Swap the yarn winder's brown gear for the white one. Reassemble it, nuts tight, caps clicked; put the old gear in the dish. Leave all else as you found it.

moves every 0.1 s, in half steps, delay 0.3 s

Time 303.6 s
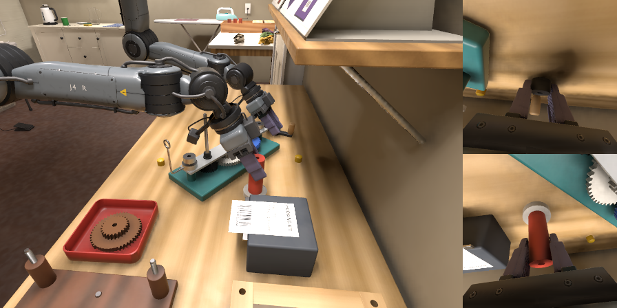C533 R513585365550587499501500600035e395530361 L536599440559577475539500592031e420539483

R500488500 L482418442498520498500
R498470500500502500500 L467426430498520498500
R490448498500512500500 L451442424498520498500
R478424494500526500500 L437454425498520498500
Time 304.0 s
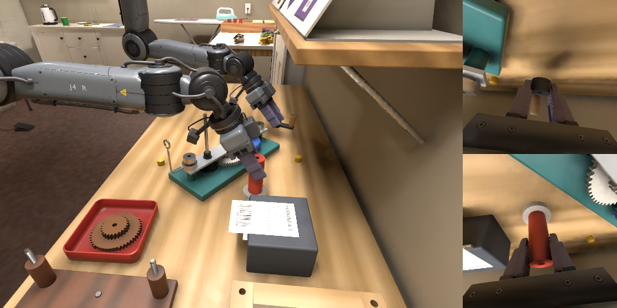C533 R513585365550587499501500600035e395530361 L535588435558576470546500589031e420539483

R470412498500534500500 L425468429498520498500
R466410506500536500500 L415482433498518498500
R472426518500530500500 L424498447498516498500
R480456524500522500500 L442516464498516498500
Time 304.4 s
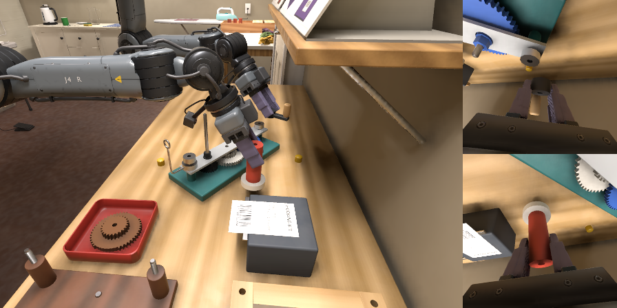C533 R511574364550587494511500599035e393532361 L525574419554575461559500581031e416538481

R490480522500512500500 L466518480498510498500
R496492510 L486510492
L498502498500502500500
hold
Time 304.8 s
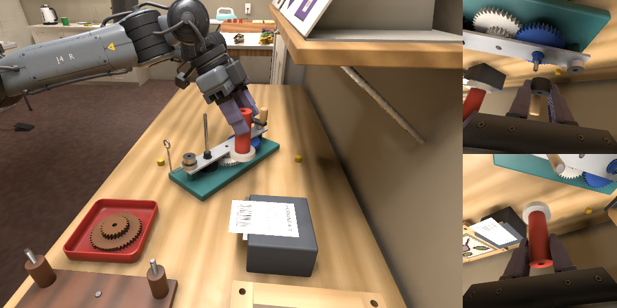C533 R504559367547586484533500595035e393531355 L509573408549574454569500573031e408536485

hold
hold
L500504500500490500500
L500510500500484502500
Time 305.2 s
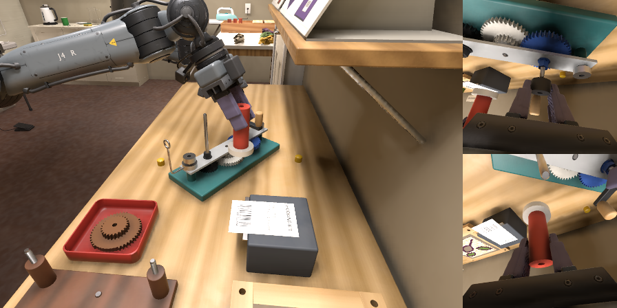C533 R504558369547587483534500594035e393531355 L507574407549573452570500571031e407536485

L498520500500488502500
L500528500
L500530500
L500524500
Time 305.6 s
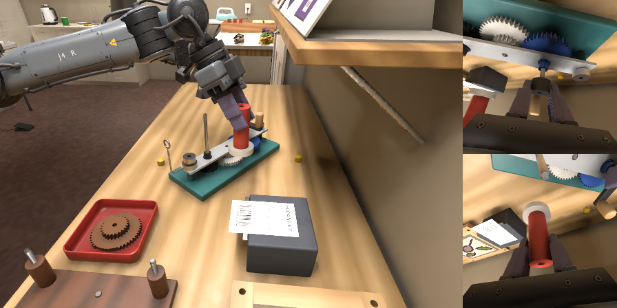C533 R504558369547587483534500594035e393531355 L507576407551574455566501575031e406536485

L500514500
hold
L500500500
hold
